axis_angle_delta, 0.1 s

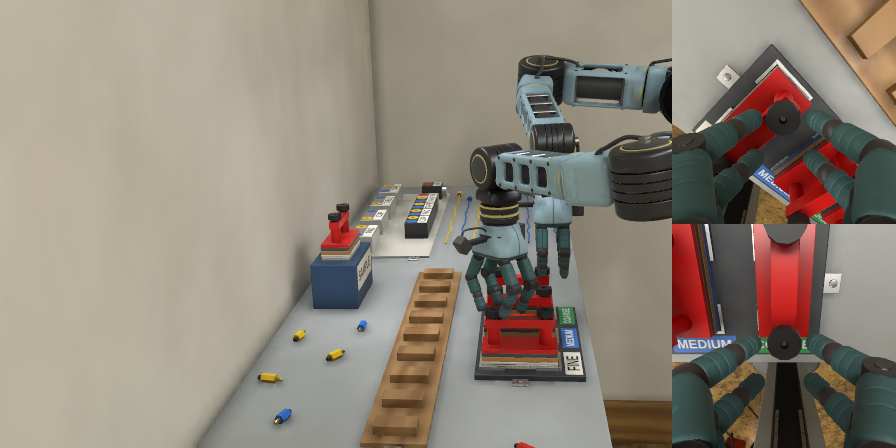R 334 19 103, 0 -1 -100, 1 -100 1, 34, tips 18 -25 131, 19 25 131, -19 24 131, -19 -24 131. L 420 225 103, 0 0 -100, 71 -70 0, 33, tips 19 25 131, 19 -24 131, -19 -25 131, -19 25 131. Base. Camera 387 1659 596, 19 -95 -24, -98 -18 -6

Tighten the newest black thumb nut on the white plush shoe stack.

right position: 0.3 -1.1 0.1; rotation: 0.00 0.00 1.00 36.0; gripper: 3.3; thumb: 0.0 0.0 0.0; index: 0.0 0.0 0.0; middle: 0.0 -0.1 0.0; ring: 0.0 0.0 0.0
left position: 1.0 -0.4 0.0; rotation: 0.00 0.00 1.00 37.5; gripper: 3.3; thumb: 0.0 0.0 0.0; index: 0.0 0.0 0.0; middle: 0.0 0.0 0.0; ring: 0.0 -0.1 -0.1
base: 0.0 0.0 0.0
